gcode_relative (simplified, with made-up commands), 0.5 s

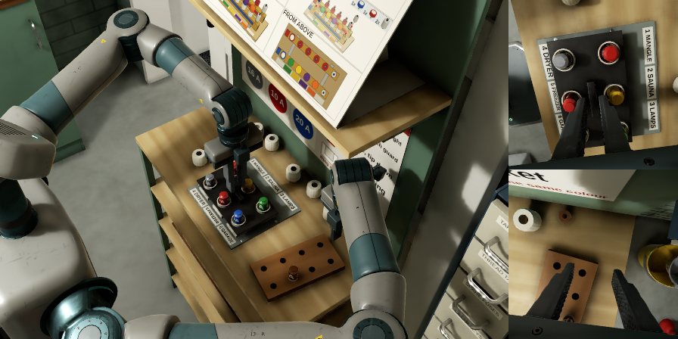R 627 -245 92, 9 0 -100, -5 -100 0, 56. L 533 51 84, 0 0 -100, 100 -6 0, 19. Base. Camera 54 -696 1202, 37 52 -77, 81 -59 -1

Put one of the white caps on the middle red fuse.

T2 G91 G1 X0.0 Y0.0 Z1.8 A0.1 B0.1 C0.0 S56.5
